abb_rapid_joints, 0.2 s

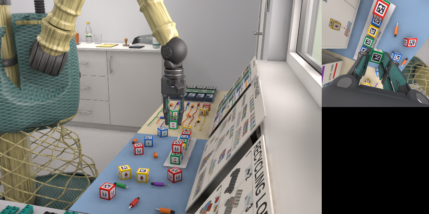R joints 157 15 -43 121 11 -32 -120, 469 -605 807, 1 0 -100, -91 41 0, 29. Torso joints 432. Base. Camera 111 -1584 1168, 29 91 -29, 95 -30 0
MoveAbsJ [156.7,14.8,-42.8,121.2,10.9,-32.2,-119.9], vmax, fine, tool0;
g_MoveTo 29.2;
Set_torso [432.0];
Set_base [0.0,0.0,0.0];

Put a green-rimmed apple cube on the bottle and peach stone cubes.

MoveAbsJ [155.9,16.7,-46.2,116.6,11.1,-35.2,-117.8], vmax, fine, tool0;
g_MoveTo 19.4;
Set_torso [431.2];
Set_base [0.1,0.0,0.0];
